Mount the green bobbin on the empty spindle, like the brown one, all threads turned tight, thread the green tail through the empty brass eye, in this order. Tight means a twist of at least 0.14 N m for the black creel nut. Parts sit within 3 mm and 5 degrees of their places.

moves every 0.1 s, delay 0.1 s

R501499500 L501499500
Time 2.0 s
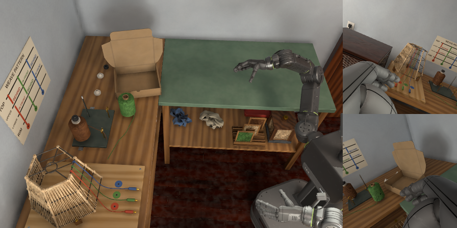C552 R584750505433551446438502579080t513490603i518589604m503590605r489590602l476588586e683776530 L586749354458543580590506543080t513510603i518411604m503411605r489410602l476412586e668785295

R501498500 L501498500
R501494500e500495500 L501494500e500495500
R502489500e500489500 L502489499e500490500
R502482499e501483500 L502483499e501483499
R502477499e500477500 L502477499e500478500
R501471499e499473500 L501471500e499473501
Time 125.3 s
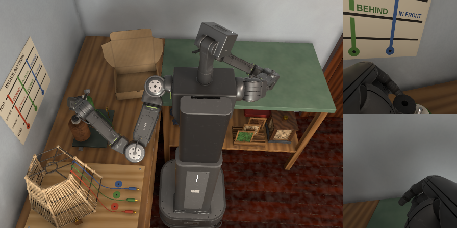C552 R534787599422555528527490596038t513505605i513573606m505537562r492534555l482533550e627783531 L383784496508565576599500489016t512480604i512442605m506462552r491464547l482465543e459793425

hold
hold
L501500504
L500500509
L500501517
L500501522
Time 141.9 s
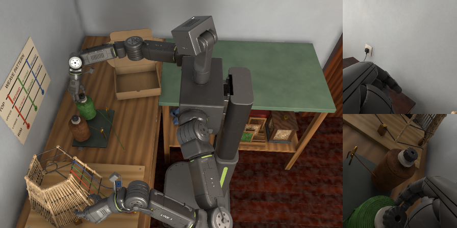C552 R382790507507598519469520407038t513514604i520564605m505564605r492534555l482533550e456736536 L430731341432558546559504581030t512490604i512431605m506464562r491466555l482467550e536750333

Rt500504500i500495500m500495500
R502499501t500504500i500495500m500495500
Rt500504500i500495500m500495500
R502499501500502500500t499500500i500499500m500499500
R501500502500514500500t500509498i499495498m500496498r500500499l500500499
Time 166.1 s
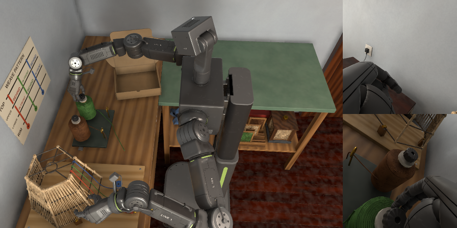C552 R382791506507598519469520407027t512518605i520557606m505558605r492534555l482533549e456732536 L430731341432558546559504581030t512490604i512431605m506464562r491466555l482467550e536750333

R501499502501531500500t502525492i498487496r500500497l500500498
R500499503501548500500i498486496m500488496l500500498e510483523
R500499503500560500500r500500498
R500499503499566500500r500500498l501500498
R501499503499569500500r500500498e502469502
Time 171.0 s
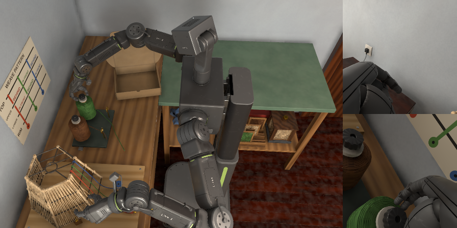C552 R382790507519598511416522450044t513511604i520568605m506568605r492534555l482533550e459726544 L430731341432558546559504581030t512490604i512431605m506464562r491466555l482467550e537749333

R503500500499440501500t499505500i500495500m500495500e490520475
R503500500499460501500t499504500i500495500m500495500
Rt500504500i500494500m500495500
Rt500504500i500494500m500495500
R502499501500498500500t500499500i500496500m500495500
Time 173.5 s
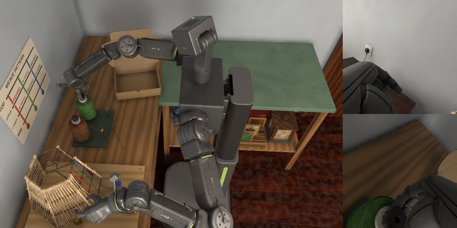C552 R383791507499598479510521597025t513518605i520557605m505556604r492535547l482535543e451719512 L430731340432558546559504581030t512490604i512431605m506464562r491466555l482467550e537749333

hold
R502498501500502500500
hold
hold
hold
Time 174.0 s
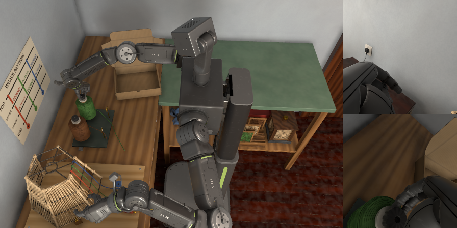C552 R382791507495598480521521596025t512519604i520557605m504557605r492535547l482535543e451719510 L429731341433558546559504581030t512490604i512431605m506464562r491466555l482467550e536750332

Rt501513497i499494498m500495498
Rt500499500i500499500m500499500
Ri500501500m500501500
Rt500499500i500501500m500501500
Rt500499500i500502500m500502500
Rt500498500i500503500m500503500
Rt500493500i499508500m500508500r500499503l500498502
Rl500499502
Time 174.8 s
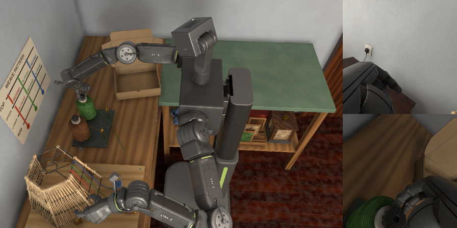C552 R383791507495598480521521596036t512514605i520563606m504563605r492535548l482535543e451719510 L430731341432558546559504581030t512490604i512431605m506464562r491466555l482467550e536750332

Rt501496500m501505500r500499506l501498504
Rt501499500
Rl500500502
Rt500501500r500500502l500500501
Rl500500501
R502500501r500500502l500500501
R501500501500493500500l500500501
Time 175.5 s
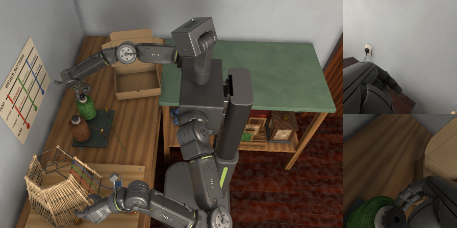C552 R383791507495598480521521596044t513511605i520567606m505567605r492534554l482533548e451719510 L430731341432558546559504581030t512490604i512431605m506464562r491466555l482467550e536750332

R500500501500481500500l500500502e501496515
R500500501500466500500e503492530
R500500501499453500500e505492542
R499499500499445500500e508495546
R499498499499440501500
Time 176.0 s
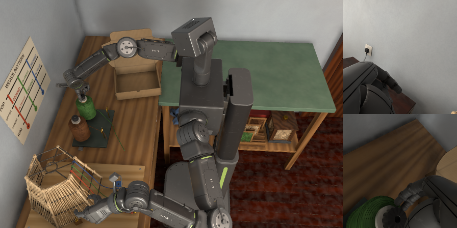C552 R383791507504598479482521596044t513511605i520567606m505567605r492534556l482533550e452716522 L430731341432558546559504581030t512490604i512431605m506464562r491466555l482467550e536750332

R499498499500439501500e511501543
R500498499500439501500
R500499499499439501500t500505500i500495500m500495500
R500499500499439501500
R500500500499449501500t500505500i500495500m500495500
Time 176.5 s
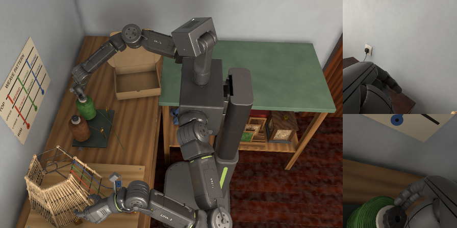C552 R382791507518598490415521548039t513513605i520565606m505565605r492534556l482533550e457717538 L430731341432558546559504581030t512490604i512431605m506464562r491466555l482467550e536750332

R501500501500468501500t500505500i500494500m500495500
Rt500505500i500494500m500495500
Rt500505500i500494500m500495500
Rt500501500i500498500m500499500
Rt500510498i500494499m500496499r500500499l501500499
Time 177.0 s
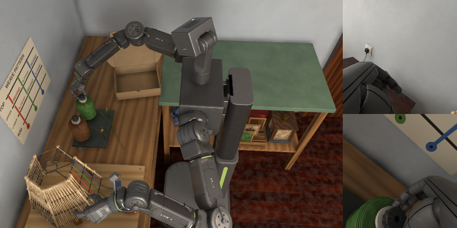C552 R382791507520598497403520513028t513518605i520559606m505559606r492534556l482533550e458719542 L430731341432558546559504581030t512490604i512431605m506464562r491466555l482467550e536750332

R502500501500504499500t501519495i499490497m500492497r500500497l500500498
R502500501500510500500t502525492i498487496m499489496l501500498e498496494
R502500502500517500500r500500497l500500498
R502499502500523500500t503525492i498486496m499488496l501500498
R502499502500526500500r500500498
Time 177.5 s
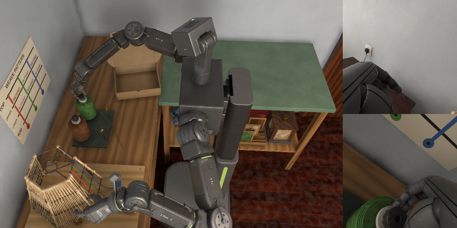C552 R382791507519598495405520525025t512520605i520558606m505558605r492534552l482533547e458717540 L430731341432558546559504581030t512490604i512431605m506464562r491466555l482467550e536750332

R502499502499528500500r500500498l500500498
R502499502500528500500e494498485
R502499502500528499500r500500498l500500498
R502499502500527499500
R502500502500527499500
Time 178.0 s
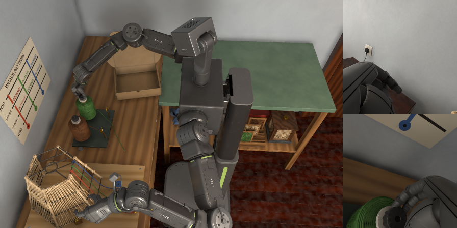C552 R382791507516598488420520556025t510520604i521557606m504558605r492534550l482533545e456717536 L430731341432558546559504581030t512490604i512431605m506464562r491466555l482467550e536750332

R502499502500527500500t508525492r499501499l500501499
R503499502500527500500
R503499502500528500500e494504482
R503499502500528500500t511525492r500501499l500501499
R503499502500528499500
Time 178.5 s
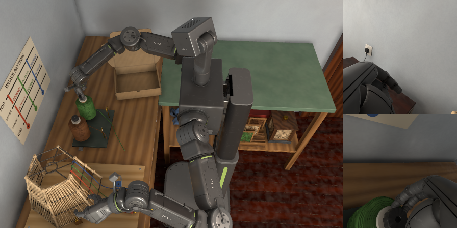C552 R382791507511598482447521582024t508520604i521557605m505558605r491534548l482534544e454718530 L430731341432558546559504581030t512490604i512431605m506464562r491466555l482467550e536750333

R503499502500528499500
R503499501500523500500t513526492i497487496r500501499
hold
R501500501500507500500t515526491i496486496
hold
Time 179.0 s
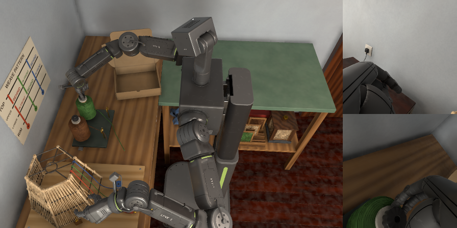C552 R382791507504598480479520596024t507520604i521557605m504557605r492536547l482535543e452720524 L430731341432558546559504581030t512490604i512431605m506464562r491466555l482467550e536750332

hold
Rt517526491
Rt513520494i498489497m500492497
R501499501t504507499i499496499m500497499
Rt499500500i500501500m500501500
Rt500499500i500501500m500502500
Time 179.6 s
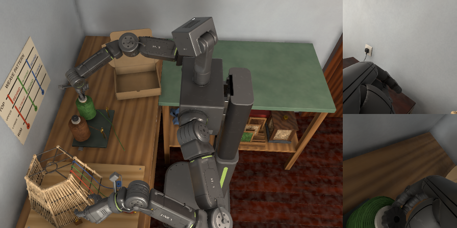C552 R383791507504598480480520596025t508519604i520557606m505557605r492536547l482535543e452721524 L430731341432558546559505581030t512490604i512431605m506464562r491466555l482467550e536750332

Rt501499500i500502500m500502500
Rt501498500i500502500m500502500
Rt502495500i500506500m500506500r500499501l500499501
Rt503490499i500510499m500511500r500498503
Rt504492500m500509500r500499505l500498504
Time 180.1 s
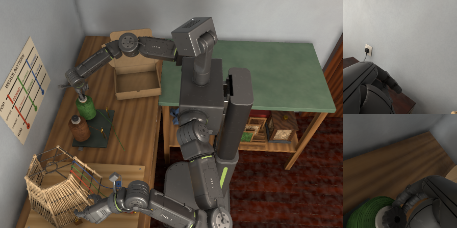C552 R382791507504598480481521596033t507516604i520562606m505561605r492535547l482535543e452721524 L430731341432558546559504581030t512490604i512431605m506464562r491466555l482467550e536750332

Rt503496500m501504500r500499504l500499503
Rt502499500
Rt502500500r500500502l500500501
Rr500500502l501500501
hold
Rr500500502l500500501
Rl500500501
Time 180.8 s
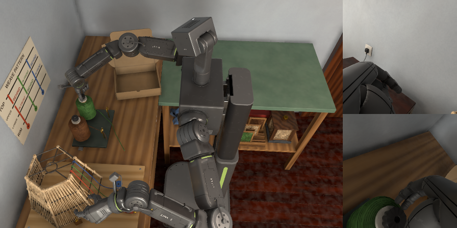C552 R382791507504598480481521596048t513508604i520570605m506569605r492534554l482533547e452721524 L430731341432558546559504581030t512490604i512431605m506464562r491466555l482467550e536750332

Rl500500501
Rr500500501l500500501
R501498501l500500501
R501493501l500500501
R501488501
R502483501l501500501
R502480501e502486499
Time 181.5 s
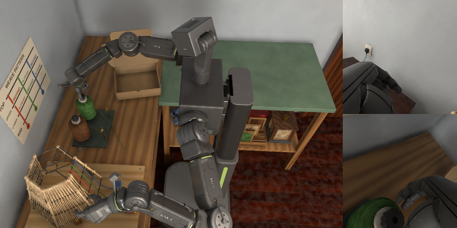C552 R382789507504598480481521596048t513508604i520570605m506569605r492534556l482533549e452720524 L430731341432558546559504581030t512490604i512431605m506464562r491466555l482467550e536750332

R502482501
R501485501
hold
hold
R501498501
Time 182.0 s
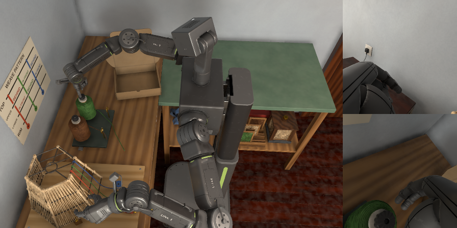C552 R382782507504598480481521596048t513508604i520570605m506569605r492534556l483533550e453715524 L430731341432558546559504581030t512490604i512431605m506464562r491466555l482467550e536750332

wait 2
Ri499501501
Rt500496501i498506501m499492498
Rt500489501i496512501m499475483
Rt500484500i495515499m499470468
Rt500486498i494512498m500479466
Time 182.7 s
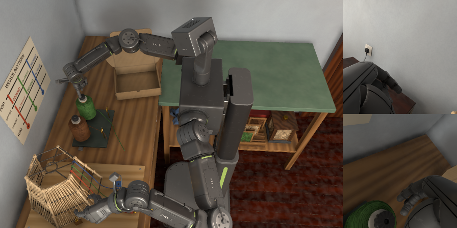C552 R382782507504598480481521596053t513498605i516583606m504544588r492534556l483533550e453715524 L430731341432558546559504581030t512490604i512431605m506464562r491466555l482467550e536750332

Ri498506498
Ri498502499m501498489
Rm500500494
hold
R502499501499499500500t500507501i499496501 Lt500496500i500503500
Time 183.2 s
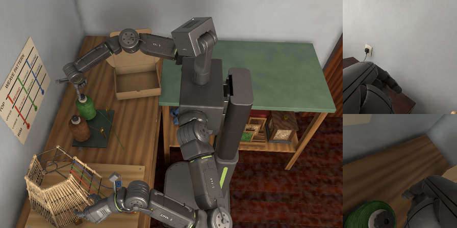C552 R382782507504598480481521596059t512490603i513587604m505537563r492534556l483533550e453715524 L430731341432558546559504581030t512490604i512431605m506464562r491466555l482467550e536750332

R503498503500497500500t500513501i500491501 L502501504499502501500t500491500i500509500
R504497505500494500500t500515501i500488501 L502504507497504502500t500488500i500512500
R506494509500490500500t500512500 L502509512494508505500t500498500i500503500
R508492513500486500500t500512500i500496498 L503513516492511506500t501492499i501508499m500500499r500500499l500500499
R510489517500482500500t500513500i500495499e511485526 L503517520490514508500t500498500i500504500m500499500r500501501l501500500
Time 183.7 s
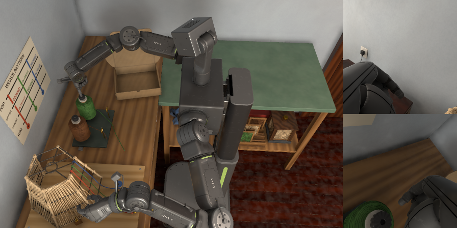C552 R383781509505598480473521594036t513507605i513573606m505537562r492534556l483533550e454714527 L430733343433558547563510577017t512482604i512440605m506464562r491466555l482467550e537751333

R512488519500478500500t500512500i500491499e513482528 L504519524489516510500t500497500
R513487520501477499500t500509500i500489500 L504521527488518511500i500501500r500500501
R513487518501476500500t500508500i500488500 L504521529488519511500t501492499i502509498m500500499r500500499l500500499
R512487516501476500500t500503500i500489500 L504521530488519511500t500499500i500499500m499500500r500500499l499500500
R511488514501476501500t500504500i500494500 L504521531488519511500t500496499i500503499
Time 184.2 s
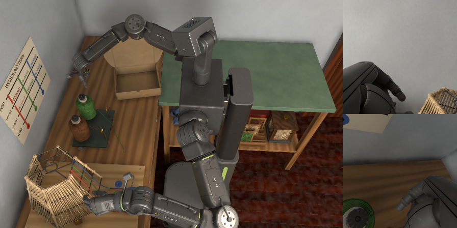C552 R388776516511598484445520581013t513522605i513560606m505537562r492534556l483533550e459707539 L431742353438557554577530557006t513475604i514449604m506463561r491466555l482467550e543758337

R510489512501476502500t500500499i500498500 L504521533489519511500t500502501i499496501m500500501l500500501e509503505
R510489510501476503500t501508498i501493498m500500499r500500499l500500499 L505521535489519511500r500500501
R510489507501476503500t500501500i500498500m501500500r499500500l500499500 L505521536489519512500l501500500
R510490505501476504500t501506499i501492498r500500499l500500499 L505521537489519512500t500501500
R510491503502476504500t501513495i502486495m500500497r500500498l500500498e517504524 L505520538488519512500i500499500
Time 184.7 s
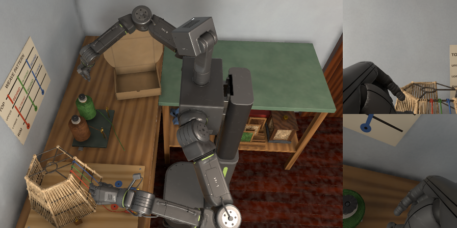C552 R392772521513599491418516555004t513527604i513552605m506537562r491534555l482533549e468703552 L432752369445557561581552525010t513477605i513445605m505463562r491466556l482467550e547761341

R509492501502477505500t499498501i499502501m500500501r500500501l500500501 L506520539488519512500
R509492499502477506500r500500501 L507520541488520512500
R509493497502477506500m500500502 L507521542489520512500
R509494494503477507500 L508521543489520512500
R509496492503477507500i500501500 L508521544489520512500
